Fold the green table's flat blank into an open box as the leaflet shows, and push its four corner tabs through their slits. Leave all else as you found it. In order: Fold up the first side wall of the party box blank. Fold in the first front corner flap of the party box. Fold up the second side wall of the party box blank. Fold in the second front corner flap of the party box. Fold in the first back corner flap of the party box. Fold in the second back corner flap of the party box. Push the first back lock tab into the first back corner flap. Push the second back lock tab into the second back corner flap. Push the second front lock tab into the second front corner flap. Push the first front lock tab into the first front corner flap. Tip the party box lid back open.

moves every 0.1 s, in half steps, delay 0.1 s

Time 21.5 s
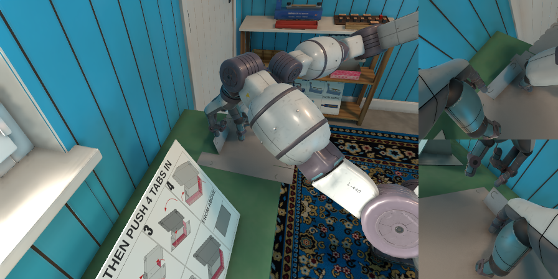C543 R529657428502599489402500480044t522514653i521603655m508554593e649613503 L501638404520597486580476445048t522489653i521395655m509446593e581618317

Ri499501500 L410546481
L432574497
L454588506
L477580509
L493554504
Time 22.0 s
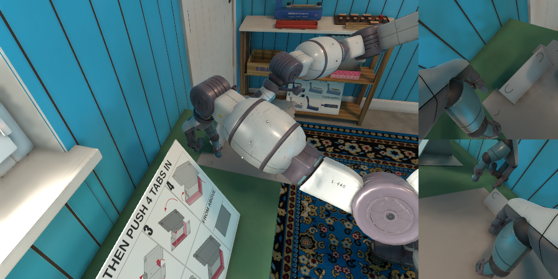C543 R529657428502599489402500480045t522513653i521602655m508554593e649613503 L486654402521597486579475445048t522489653i521395654m509446593e579616322

L506528499e509512486
L513512495
Ri500501500 L515512493
L515510495
L513508495i501502500
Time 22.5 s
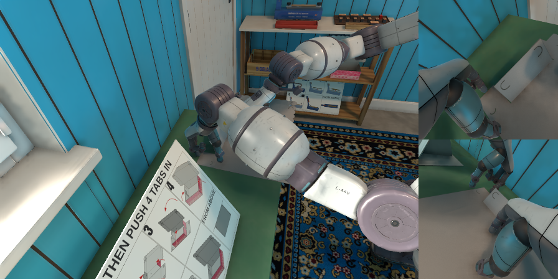C543 R529657428502599489402500480044t522514653i521603655m508554593e649613503 L489655401518597487580477445049t522489653i521393654m509446593e581619318

L512508497i501503500
L506508499i501503501
L504508499i501505501
Ri499500500 Li502506501
Li502507500
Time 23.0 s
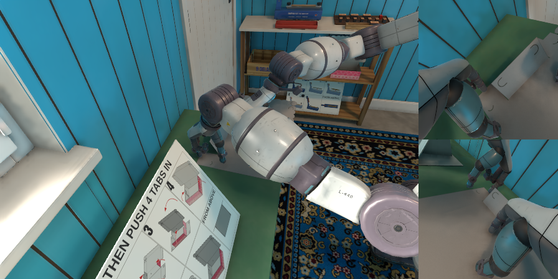C543 R529657428502599489402500480045t522513653i521602655m508554593e649613503 L490655401518597486580477445051t522489653i521390655m509446593e582620317

L500508500i502509500
L498502500
L498496500i502510501
L500488500i502511501
Ri500501500 L504482499
L508476498i501511500
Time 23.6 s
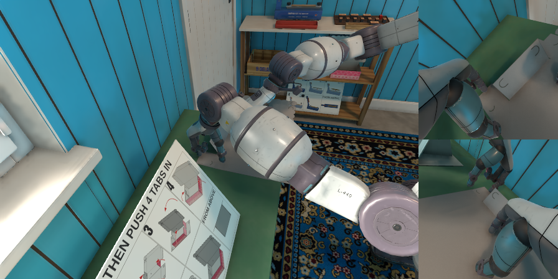C543 R529657428502599489402500480045t522513653i521602655m508554593e649613503 L490653400519597486580477445050t522489653i522392655m509446593e581618317

L510474498i501511500
L513474495i501512500
L513478495
L491492504
L462506515i500500499
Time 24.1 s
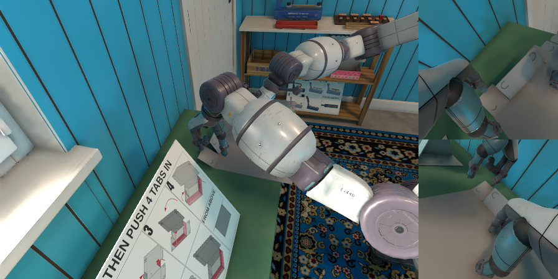C543 R529657428502599489402500480045t522513653i522603654m508554593e649613503 L493646399519597486580477445045t522489653i522402655m509446593e580617316

L448524522i499493500
L455540518i499492500
L475548510
Rt503503501 L496542499
L519530492i500499500
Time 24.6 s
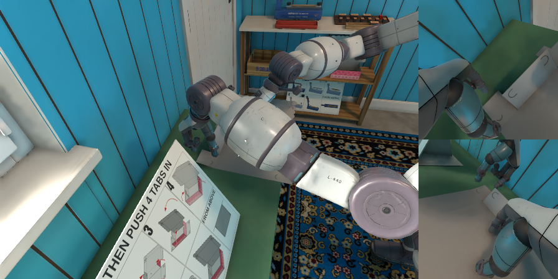C543 R529657428502599489402500480045t522513653i522602654m508554593e649613503 L484653403520597486580475445048t522489653i521396655m509446593e578615323

L532512489
Ri499500500 L540490487
Rt503503500 L544474484
L546462484
L549460481
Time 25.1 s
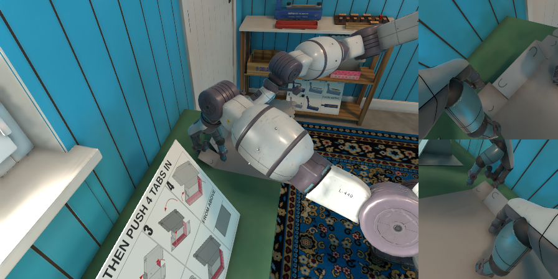C543 R529657428502599489402500480045t522513654i521602654m508554593e649613503 L494651399519597486580477445049t522489653i521394655m509446593e583620314

L555470482i500501500
L563486478e523518456
L565508477
L559522479
Ri499500501 L536522488
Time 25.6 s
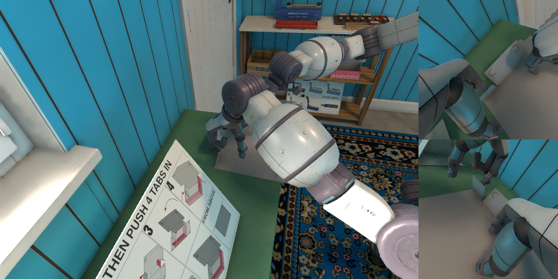C543 R529657428502599489402500480045t522513653i521602654m508554593e649613503 L509646394518597486580477445049t522489653i521394655m509446593e590626304

hold
hold
L496504501
Rt502503500i500502499
Rt500505500i500498499m500500499
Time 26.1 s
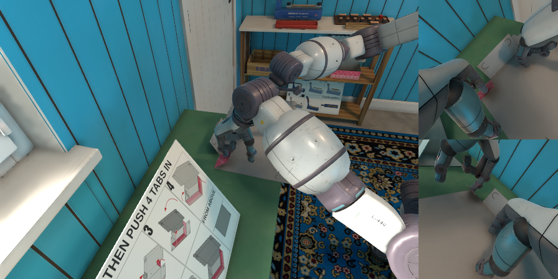C543 R529657428502599489402499480044t522513653i521602655m508554593e649613503 L513648393519597486580476445048t522489653i521395655m509446593e590627303

Rt500509499i501494499m500499496
Rt500507500
Rt500506500i501495500m500500496
Rt500504500i500497500m500500496 L498504500
Ri500499500
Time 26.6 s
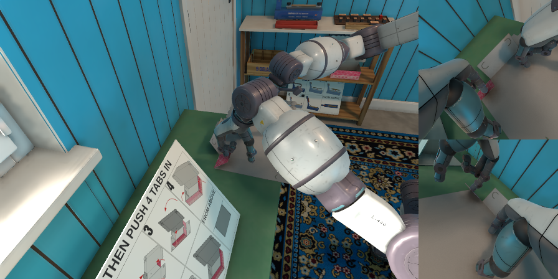C543 R529657428502599489402500480043t521513653i522600654m508554588e649613503 L512648393520597486580476445048t522489653i521395655m509446593e590627303

Rt500503500m500500498
Rt500502500i500500501m500500501 L496504501
Ri500501500m500500502 L504488501
R502528502m500500503 L519460504502500502500
Rm500500503 L536452506506496509500
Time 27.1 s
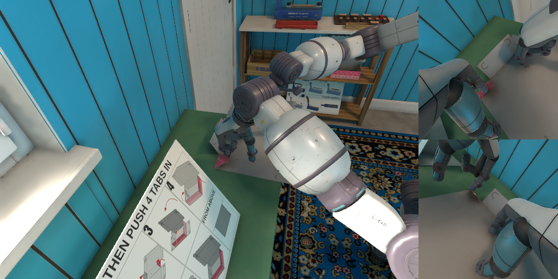C543 R529657428502599489402499480044t521513653i522600654m508554588e649613503 L514644393519597487580477444048t522489653i521395655m509446593e590627302

L553474507511492520500
Rt500501501m500500502 L569500507514490526500
L582510510515490529500
L589510513517490529500
L593512514517490531500
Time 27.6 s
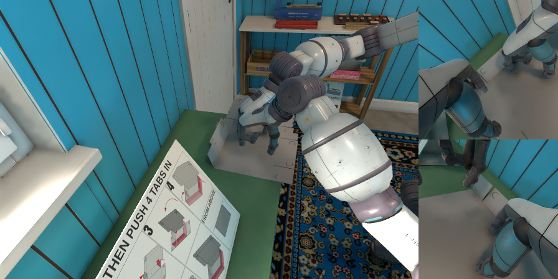C543 R529657428502599489402500480043t521513653i522601654m508554591e649613503 L532641395497600500587502450048t522489653i521395655m509446593e606638292

L595512514517488531500
Rm500500501 L595512514517488529500
L587516511514490528500e600540470
L572526511512492524500e592532471
L551550507508494517500e582524473
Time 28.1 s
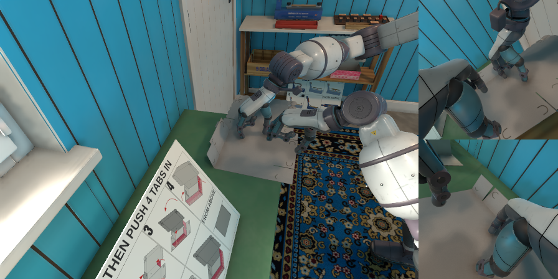C543 R529657428502599489402500480043t521514653i522601654m508554591e649613503 L553643398472595512587530461048t522489653i521395655m509446593e631649284

L526582505504498507500
L507592503
L493578504
L483548506
L470522511
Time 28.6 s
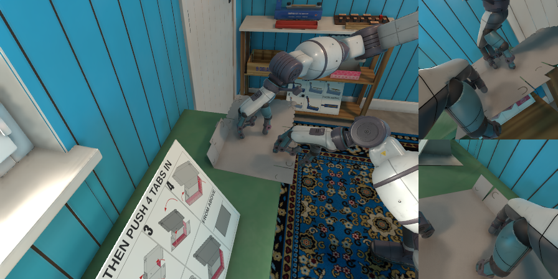C543 R529657428502599489402500480043t521514653i522601654m508554592e649613503 L555660399469594513586534462048t522489653i521395655m509446593e642652281

L466500512
L474482510e474496510
L481468506e471494508
L479454507e466494512
L472452510e461494519
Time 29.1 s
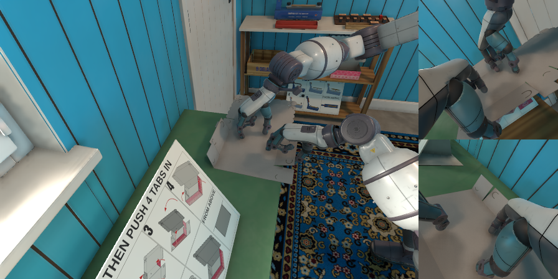C543 R529657428502599489402500480043t521514653i522601654m508554592e649613503 L550654401469594513586534462049t522490653i521395655m509446593e636651284

L466454514500500500500t499499500e460492521
L460462515e458490524
L454468516e459490526
L451480517e461490525
L447490518t500499500e462490525
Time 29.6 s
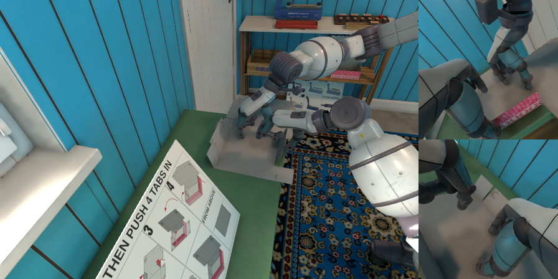C543 R529657428502599489402500480043t521514653i522601654m508554592e649613503 L540645404468594513586534462049t521490653i521395655m509446593e625648291

L456500516
L475502510
Lt500498501
hold
hold
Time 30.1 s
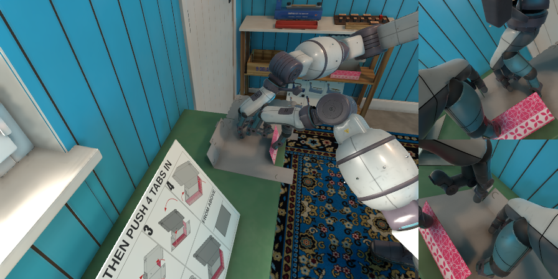C543 R529657428502599489402500480043t521514653i522601654m508554592e649613503 L534644406468594513586534462048t521489654i521395655m509446593e621647294

L505478476502494502500t500501500i500503500
L515456449503488505500t500502499i500507500
L534464433504492507500t500503499i500510500
L551494433502500508500i500511500e552498421
L559518434502504508500t500496500i500502500e565492404
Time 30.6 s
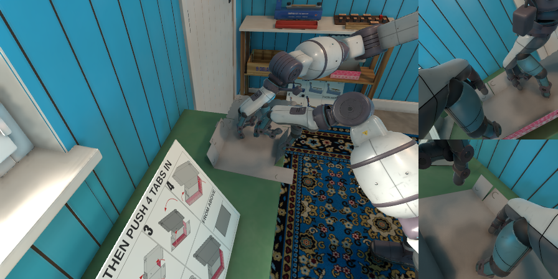C543 R529657428502599489402500480043t521514653i522601654m508554592e649613503 L541638395463592514586539467046t521491653i521405655m509446593e628647283

L562530437502508508500t501485500i502509499m500500497
L557544444501508506500t500496500i500503500m499500500
L549556452501508504500t500497500i500504500m500500501
L528576471t500498500
L512584489t500495500
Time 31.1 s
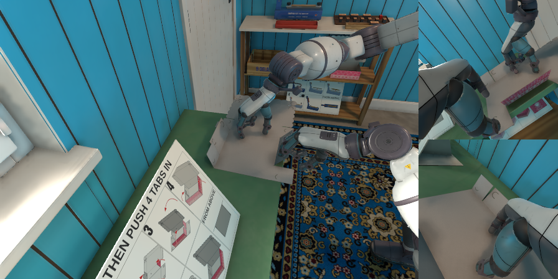C543 R529657428502599489402500480043t521514653i522601654m508554592e649613503 L554649381460590518582544463035t521483653i522410655m509446593e647644262

L502562500t500495500e527504494
L498528502t500495500
L492524502t500495500
L487534505t500497500i500503500
L475530510t501489498i502512498m500500497
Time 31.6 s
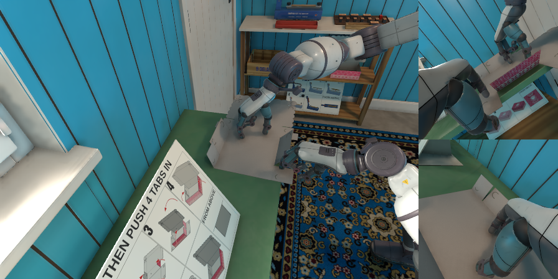C543 R529657428502599489402500480043t521514653i522601654m508554592e649613503 L554660382460590518582544463027t521476653i522411655m509446593e651645262

L466512512t500499500i500499500m499500500
L468490511
L477474507i499493501m500500501
L479460507e466492503
L473452508e457490508
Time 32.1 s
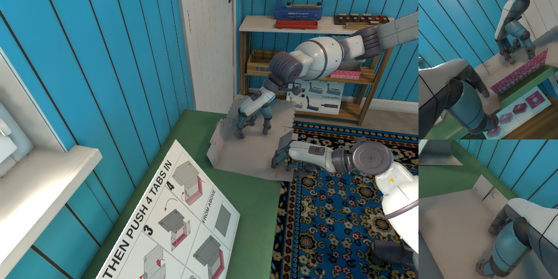C543 R529657428502599489402500480043t521514653i522601654m508554592e649613503 L548656384460590518582544463026t521475653i522410655m508446593e645645265

L460446513e446492516
L451450517t500499500e442494523
L439462522e439494530
L432478525e442494533
L428500526e453496535
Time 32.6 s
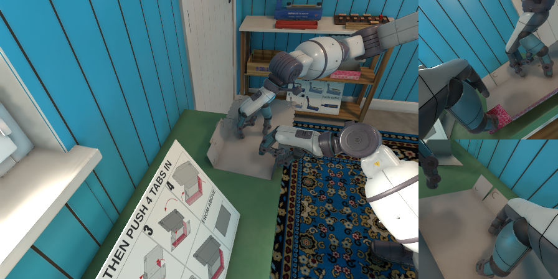C543 R529657428502599489402500480043t521514653i522601654m508554592e649613503 L535645388460590518582544463026t521475653i522410655m509446593e631643272

L433516523e464498531
L456518514
hold
hold
hold
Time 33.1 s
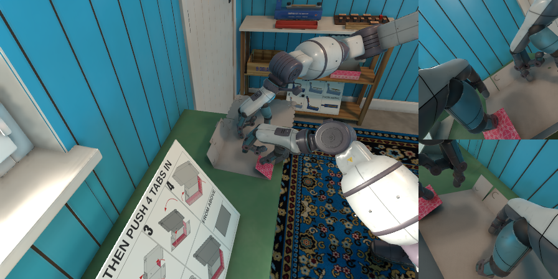C543 R529657428502599489402500480043t521514653i522601654m508554592e649613503 L526647391460590518582544463026t521474653i522410655m509446593e626643276

hold
hold
L497502503
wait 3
L502504500499500494500t500496500i500503500
L505506497495500487500t500495500i500505500
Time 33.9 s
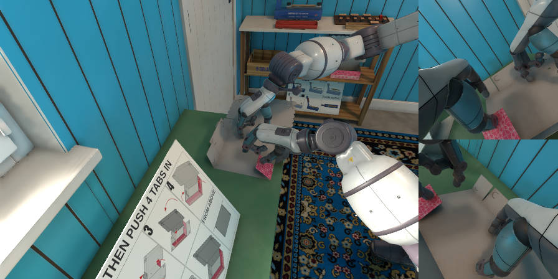C543 R529657428502599489402500480043t521514653i522601654m508554592e649613503 L527647391460590518582544463026t521474653i522410655m509446593e625643276

L507504496492500483500t500495500
L507504496492500483500t500496500i501505500
L507504496492500483500t500496500i501505500
L507504494492500483500t500496500i501505500
L507504494492500483500t500496500i500505500
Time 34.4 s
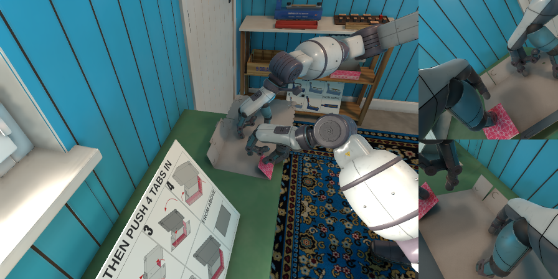C543 R529657428502599489402500480043t521514653i522601654m508554592e649613503 L530648390472595512587530460015t522467653i523418655m509446592e620641277

L507504496492500483500t500496500i500505500
L507506496492500483500t499496500i500505500
L505504497492500483500t500496500i501505500
L505504497494498483500t500495500i501505500
L507504496494498483500t500495500i501505500
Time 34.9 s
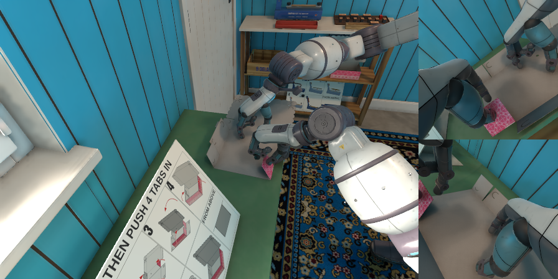C543 R529657428502599489402500480043t521514653i522601654m508554592e649613503 L533648388486599506590515459005t522461653i524425655m509446592e615639279

L507506496492500483500t499495500i500505500
L507504494492500483500t499495500i500505500
L507506496492500483500t500495500i500505500e477488507
L507506496492500483500t500495500i500505500
Lt500495500i500504500
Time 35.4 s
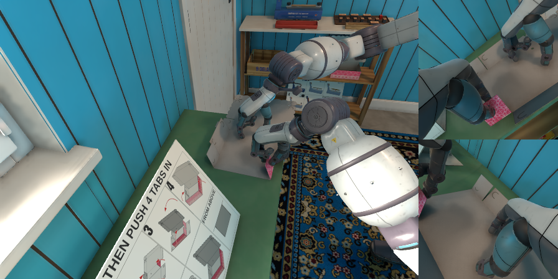C543 R529657428502599489402500480043t521514653i522601654m508554592e649613503 L536649387500600500591500459000t521454653i525432655m509446592e611637281

Lt500499499i500502499
Lt501490496i502511496m500500498
Lt503480492i504521491m500500496
Lt503473488i505527487
Lt503474489m500500496
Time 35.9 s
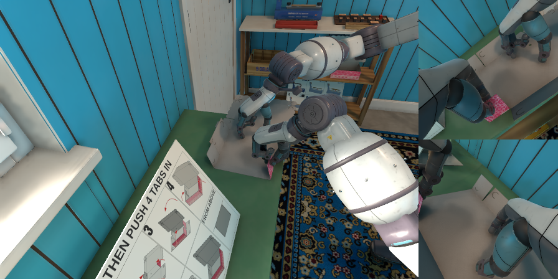C543 R529657428502599489402500480043t521514653i522601654m508554592e649613503 L537649386503600499591497459000t522451653i527435655m509446590e610636282

Lm500500496
Lm500500496
L496500501m500500496
Lm500500496
hold
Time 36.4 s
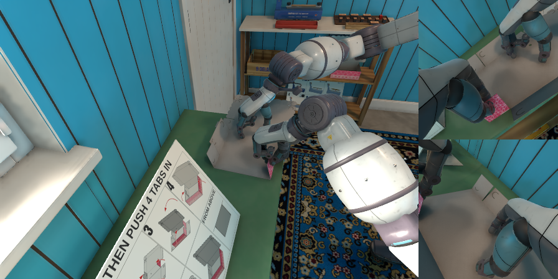C543 R529657428502599489402500480043t521514653i522601654m508554592e649613503 L537649386503600499591497459000t522450652i526436655m509446584e610636282

Lm500500497
hold
Lm500499498
L498498502
L500496508502500498500
L502492518503500497500
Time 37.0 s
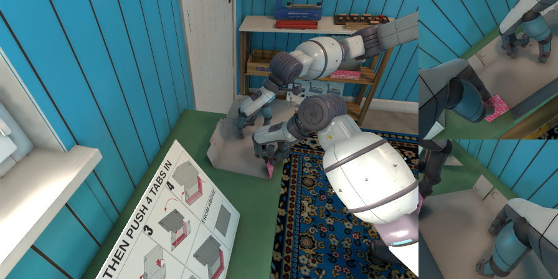C543 R529657428502599489402500480043t521513653i522600654m508554592e649613503 L537649387503600499591497459000t522450652i526436655m509445579e610637282

L507490529505502497500
L512492543508502498500
L513496550509500496500
L514506552511500495500
L514516552511502495500
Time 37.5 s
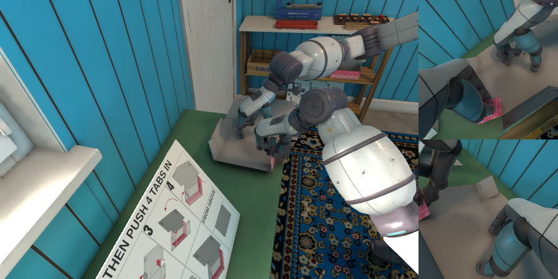C543 R529657428502599489402500480043t521513653i521601654m508554592e649613503 L540647395505600504591497459000t523450652i526435655m509445579e610639289

L515528548509502496500
L511534541510500498500
L507534531510500498500
L505530521507502496500
L501522514505502497500
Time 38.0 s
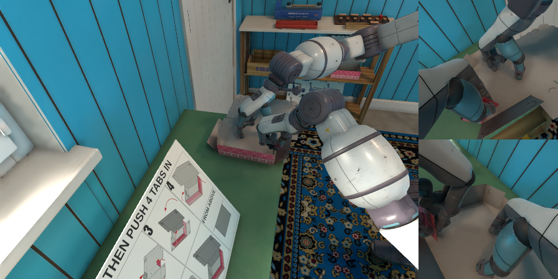C543 R529657428502599489402500481043t521514653i521601654m508554592e649613503 L543653405507599512591498459000t524451653i525436654m509445579e614643294

hold
hold
hold
L499506504
L497502505t499487495i502513495
L495494505t500501500i500501500
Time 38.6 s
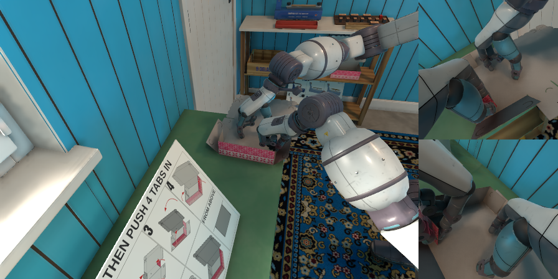C543 R529657428502599489402500481043t521514653i521601654m508554592e649613503 L544654406508599513591498458000t524451653i525436654m509445579e615644294

L488476509i500499500
L480454513
L474436510502508500500t500499499i500499499
L470428505504522499500t500501500i500497500m500500501
L465440500506532499500t499506500i499492500m500501507
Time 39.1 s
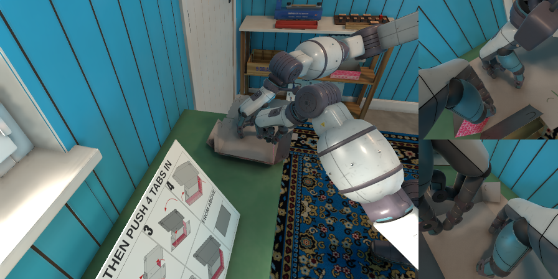C543 R529657428502599489402500481043t521514653i521601654m508554592e649613503 L540644408508599514589499455000t524453653i525434654m509445579e607639297

L457466501507536496500t498509501i498489501m500500507
L450494505509538494500t498512500i498488500m500499506
L441510509509538494500t498512500i498488500m500499505
L437524512507536496500t499512500i499488500m500500503
L436534516503536497500t500512500i499488500m500500503
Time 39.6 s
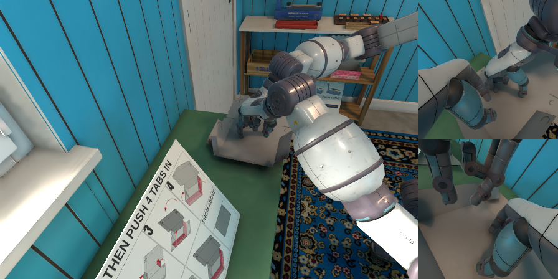C543 R529657428502599489402500481043t521514653i521601654m508554592e649613503 L529638409516597516570500429015t522467653i523418655m509445589e597631297

L439542522502538498500t500512500i499489500m500500502
L440546526500538498500t500512500i499489500m500500502
L448560524500530500500t500510500i499491500m500500502
L461574517500520500500t500505500m500501502
L477576509500510500500i500497500
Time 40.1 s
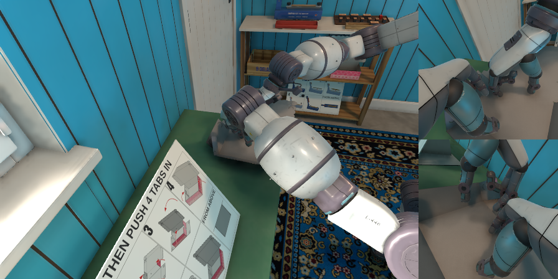C543 R529657428502599489402500481043t521514653i521601654m508554592e649613503 L515649414521597510546500411040t521484653i521402655m509445592e588626306

L488556503
L494540499
L498534500
L498534500
hold
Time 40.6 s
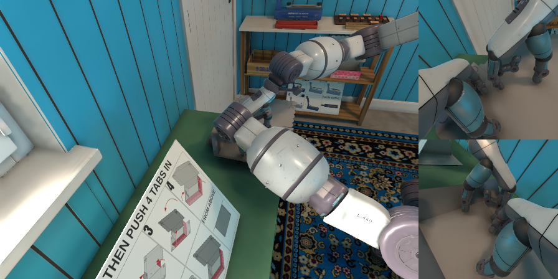C543 R529657428502599489402500480043t520515653i521602654m508554592e649613503 L513658415521597510543500410042t522485653i522401655m509446593e589627308

Li499498500
hold
Lt498498500
R498516500i500500501 Li498497500
R498494500t501498500i500502500e504494509 L500534498t498497500
R496474517502506498500t501496500i500503500m500501501 Lt498497501
R490460547508514492500t501496500i500503500 Li498496501
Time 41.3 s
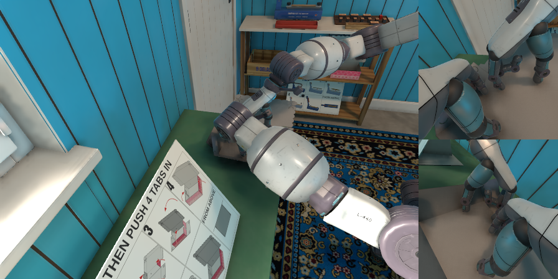C543 R530656428502599489402500481044t521514653i521603654m508554592e648612504 L513658415521597510543500410042t522486653i522401654m509446593e589627308

R483462569515520484500 Lt498496501
R476466575518522482500m500500501 Li498496500
R455472565515520482500 Li498495500
R430482553509516484500 Lt497496500
R408492539505512485500e421464460 Li499495500
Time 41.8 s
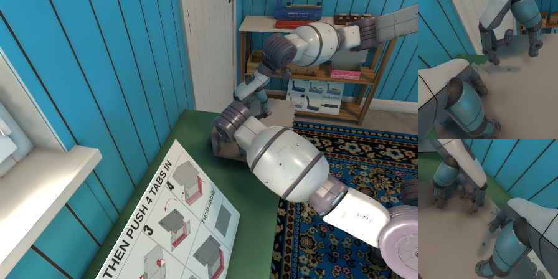C543 R524647444513599499401513498049t522511653i521605655m508554593e639604503 L513658415521597510543500410042t522485654i521401655m509446593e589627308

R400498530503510485500e415462449
R407514525501510487500e425472447 Lt498496499
R426542517500506492500e446490451 Lt497496499
R451556511502504498500 Li498494500
R475552508
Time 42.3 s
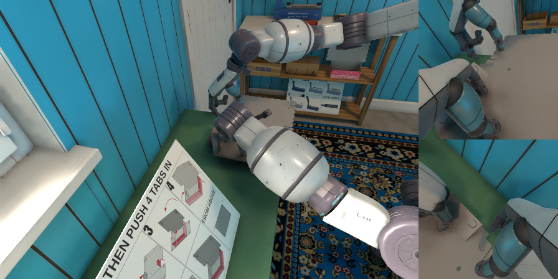C543 R504650450525597498403525505049t522511653i521605655m508554593e622598491 L513658415521597510543500410042t522485653i522400655m509446593e589627308

R494536501 Lt496495500
R508520498
R513510495
R513508495
R511506495
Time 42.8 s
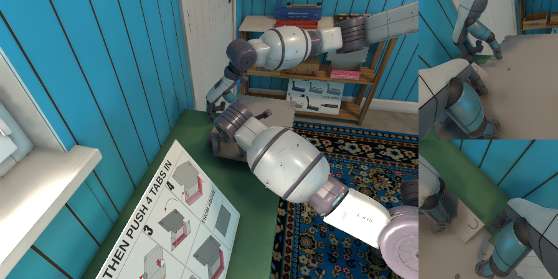C543 R505654450523597499403523507049t522511653i521606654m508554593e624601492 L513658415521597510543500410042t522485653i521400655m509446593e589627308

R509506496
R506506499 Li499494500
Ri501497500 Lt496494499
Ri502495500
Ri502494501
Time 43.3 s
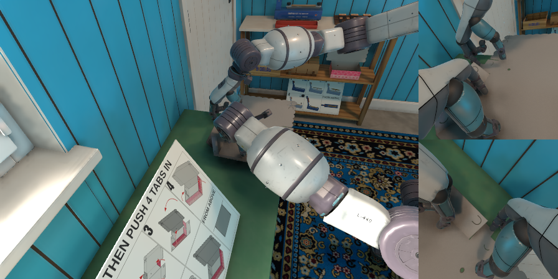C543 R507654450523597499403523507051t522511653i521610654m508554593e626601493 L513658415521597510543500410042t522485653i521400655m509446593e589627308

R498506498i502493501 Li499494500
R498502498i501492501 Lt497494500
R498498498i501491500
R498490498i501490500
R500486498i502489500 Lt497494500
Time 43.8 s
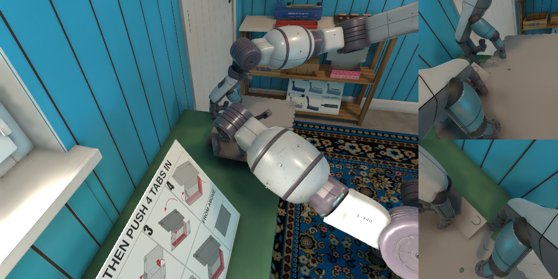C543 R507653449523597499403523507051t522511653i521609654m508554593e625601493 L513658415521597510543500410042t522485653i522400655m509446593e589627308

R502482498
R505478497i502489500 Lt498494501i498493500
R509474496499498496500i502489500
R513474495i502489500
R496482501i500502500 Lt499494500
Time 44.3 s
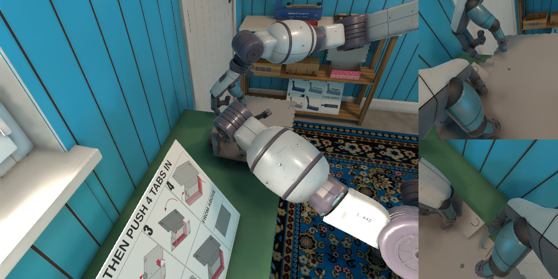C543 R510645449523597499403524506045t522511653i523598654m508554593e626599495 L513658415521597510543500410042t522484654i521398655m509446593e589627308

R467496509i499507500 Li499495500
R448518514e468484476
R446536516i499504500 Lt500495500i499496500
R464548512
R483548508
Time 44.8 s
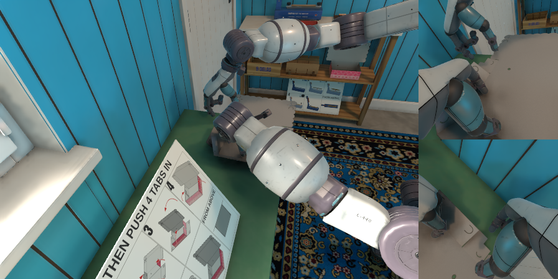C543 R501649451525597498403525506049t522511653i521605654m508554593e620597490 L513658415521597510543500410042t523484654i521398655m509446593e589627308

R506540499 Lt500495499i499497500
R525522492
R538502487 Lt500495499
R542484487
R542468487 Lt500495500i499497500
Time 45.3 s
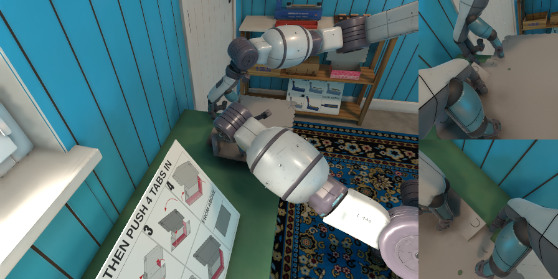C543 R508651449523597499403523506051t522511653i520609654m508554593e626601493 L513658415521597510543501410043t523485653i522399655m509446593e589627308

R546462484 Li498498500
R555468480i502490501e527494531
R565484477i503486502e531500530
R570510474i504483502e536510525 Lt500494500
R570536474i504481502
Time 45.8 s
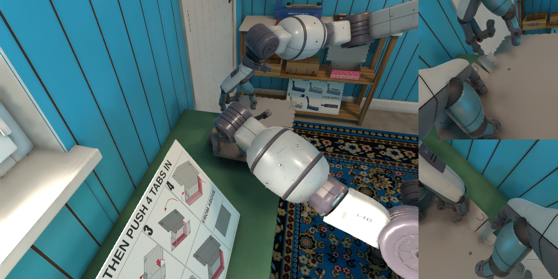C543 R521640445519598499402519507055t521511653i519618653m508554593e634600502 L513658415521597510543500410043t523485653i521398654m509446593e589627308

R557550479i505477502
R525536492i501494500 Lt501494500i499499500
Ri499505500
Ri499508500 Lt501494501
Ri499506500
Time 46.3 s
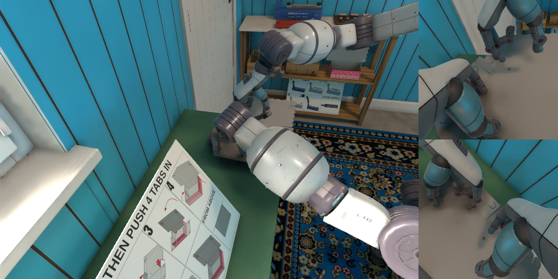C543 R529646442523597499403524506047t522511653i522603655m508554593e638603503 L513658415521597510543500410043t523485653i521399654m509446593e589627308

Lt501494501
Lt501494500i499500500
R494508501 Lt502494500
hold
R494508501 Li500500501
